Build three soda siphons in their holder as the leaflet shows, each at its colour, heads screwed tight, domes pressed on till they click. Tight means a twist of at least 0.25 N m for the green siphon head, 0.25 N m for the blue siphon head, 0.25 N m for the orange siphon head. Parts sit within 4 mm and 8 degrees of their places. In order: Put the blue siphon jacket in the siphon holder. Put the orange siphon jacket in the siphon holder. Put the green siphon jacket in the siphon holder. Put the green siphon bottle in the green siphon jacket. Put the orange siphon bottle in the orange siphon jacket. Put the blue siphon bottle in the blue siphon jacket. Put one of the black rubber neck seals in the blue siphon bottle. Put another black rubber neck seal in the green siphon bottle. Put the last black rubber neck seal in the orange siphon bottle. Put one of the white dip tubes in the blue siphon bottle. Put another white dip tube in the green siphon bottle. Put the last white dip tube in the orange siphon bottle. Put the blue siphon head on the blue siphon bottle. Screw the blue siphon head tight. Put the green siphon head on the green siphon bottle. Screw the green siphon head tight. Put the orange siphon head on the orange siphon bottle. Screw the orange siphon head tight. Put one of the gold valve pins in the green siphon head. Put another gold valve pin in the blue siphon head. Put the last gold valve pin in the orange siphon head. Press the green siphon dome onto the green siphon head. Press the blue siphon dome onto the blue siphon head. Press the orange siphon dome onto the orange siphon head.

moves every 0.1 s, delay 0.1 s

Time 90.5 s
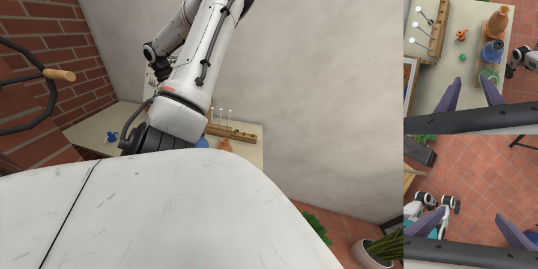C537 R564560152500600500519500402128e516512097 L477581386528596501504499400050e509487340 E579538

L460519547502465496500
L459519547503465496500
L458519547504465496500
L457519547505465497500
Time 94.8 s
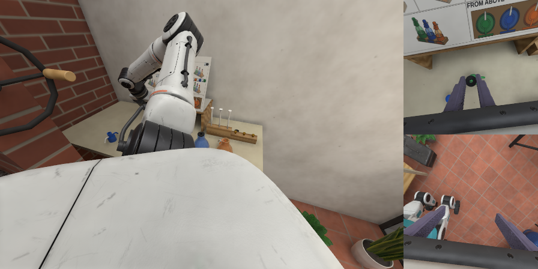C537 R564560152500600500519500402128e516511097 L443594417520586546591501458026e491500355 E579538

L537481449499520499500
L536480449499519499500e519474478
L535480449499518500500e520476476
L535480450498518500500e522479474
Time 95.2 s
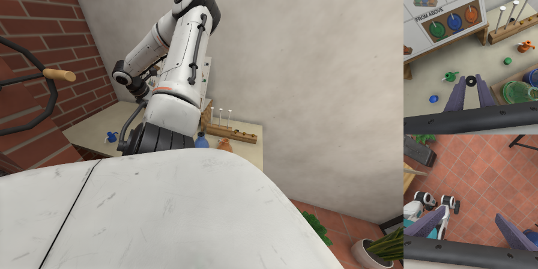C537 R564560152500600500519500402128e516511097 L459585395532586539576501435026e501488345 E579538

L535481451498516499500e523482474
L530483456499513499500e521485475
L524487464499511500500
L516497476498508500500
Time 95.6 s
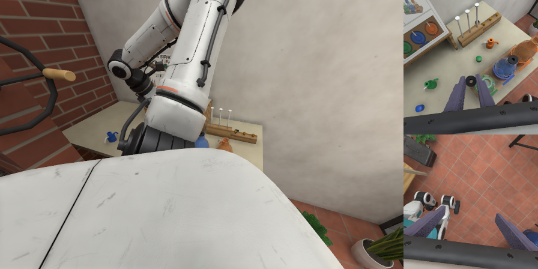C537 R564560152500600500519500402128e516511097 L473576375539586531560501420026e511481334 E579538

L509506487499505499500
L504506495
hold
hold
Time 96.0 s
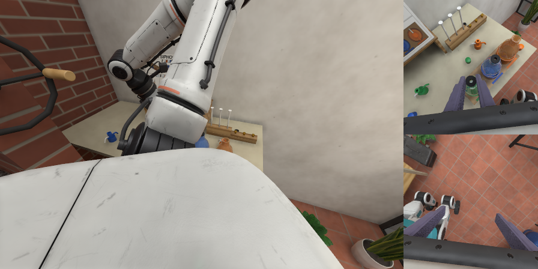C537 R564560152500600500519500402128e516511097 L476577370542586528555500417026e511481333 E579538

hold
L498507500499500500500
L497513499
L498513499
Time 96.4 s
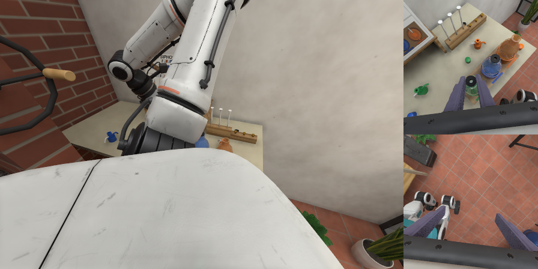C537 R564560152500600500519500402128e516511097 L476579370542587527555500417026e509482335 E579538

L500509499
L500508500
L500507500
L500504500
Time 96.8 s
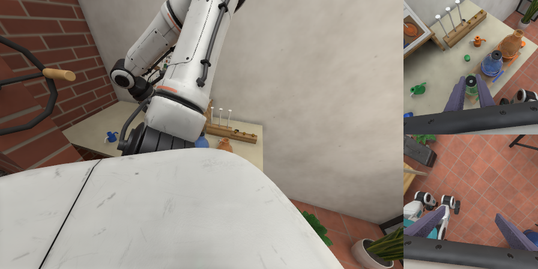C537 R564560152500600500519500402128e516511097 L476583369542587527555500417026e508483337 E579538

hold
hold
L500500500
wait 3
L500500500500500500515
hold
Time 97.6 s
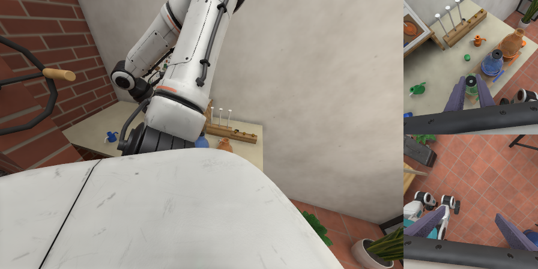C537 R564560152500600500519500402128e516511097 L476583369542587527555500417026e508483337 E579538

hold
hold
hold
hold
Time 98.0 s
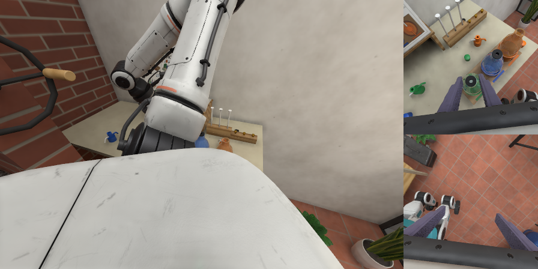C537 R564560152500600500519500402128e516511097 L476584369542587527555500417041e508483337 E579538

hold
L500492500499500501500
L502481499498500503500
L510470497495500508500
L521463493491500514500
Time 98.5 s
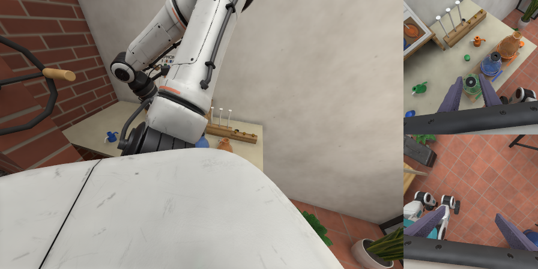C537 R564560152500600500519500402128e516511097 L477576369537590524555500417041e517482331 E579538

L527465491490501515500
L526473491491500513500
L518487494493500510500
L511500497495500506500
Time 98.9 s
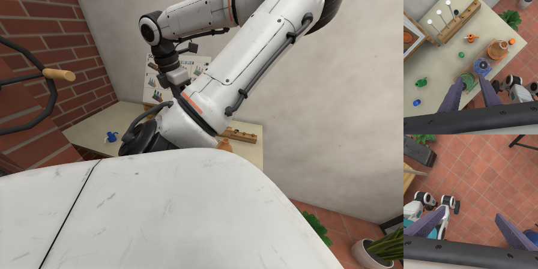C537 R564560152500600500519500402128e516511097 L487564365518598513556501417041e536489318 E579538

L505504499497500502500
L501502500
hold
hold
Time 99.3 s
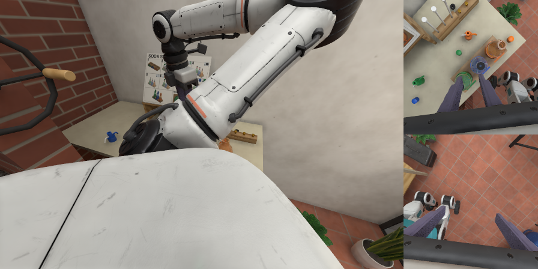C537 R564560152500600500519500402128e516511097 L489565365514599509555499417041e540493315 E579538

hold
L503499499500503502500
L513496496498509505500
L523493491496514509500
L526494487495516511500e522520474
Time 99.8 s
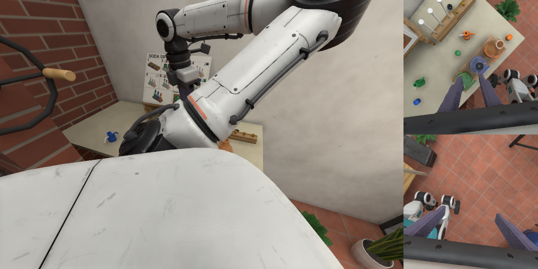C537 R564560152500600500519500402128e516511097 L493564363510599506548500412041e545496309 E579538

L520497489495513508500e517518481
L509499495497506504500
hold
L500500500
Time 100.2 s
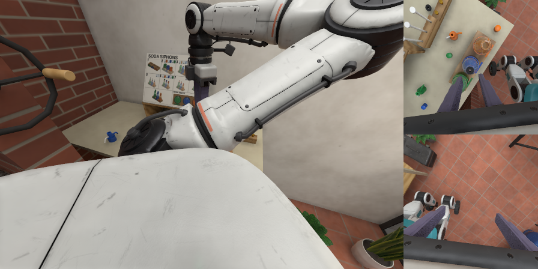C537 R564560152500600500519500402128e516511097 L499562360499600500534500406041e550501304 E579538

hold
L500501500500501499509
L503501504500505499500
L508502508501511499500
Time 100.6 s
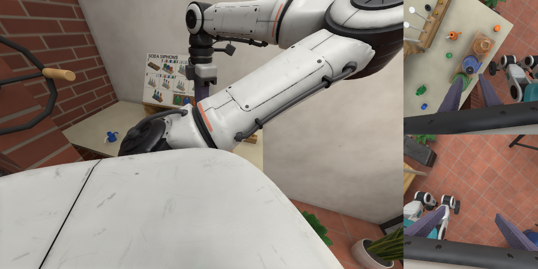C537 R564560152500600500519500402128e516511097 L500563360500600500532500405042e549500304 E579538

L513503514501520498500
L517504518500529497500
L519505520500535496500
L520505520500538495500e487484509
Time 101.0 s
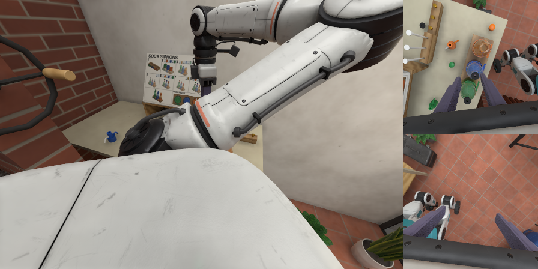C537 R564560152500600500519500402128e516511097 L505564366503600500504499400050e548498306 E579538

L519505519499539495500
L518505518499539496500
L517505517498540496500
L516504516498540496500
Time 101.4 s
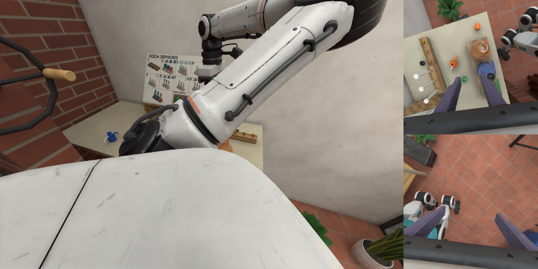C537 R564560152500600500519500402128e516511097 L513566374508600494447499415050e542493311 E579538

L515503515497539496500
L514503514496539497500
L513504514496539498500e488499519
L513504514497539498500
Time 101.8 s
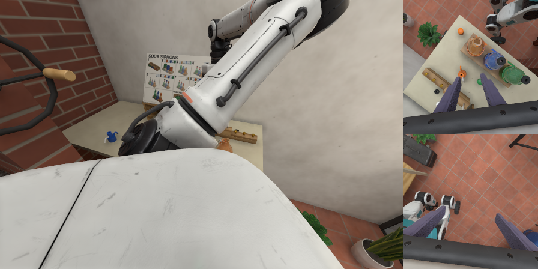C537 R564560152500600500519500402128e516511097 L521568381505598482405499469050e535491322 E579538

L512504515497539499500
L511504515496539500500
L511504515496540501500
L511504516496540501500
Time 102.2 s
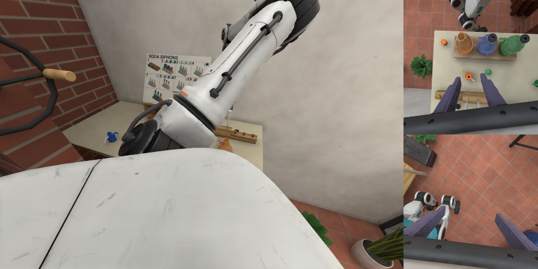C537 R564560152500600500519500402128e516512097 L526570388493597476404500529050e533496330 E579538

L511503516496539502500
L511504517497539502500
L511504517498539503500
L511504518498539503500
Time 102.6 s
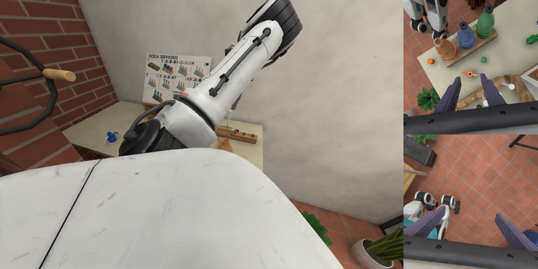C537 R564560152500600500519500402128e516512097 L531572395475595481439500579050e534502335 E579538

L512503519498540504500
L513504521499540504500
L514504521500539504500e507503494
L514503521500539504500
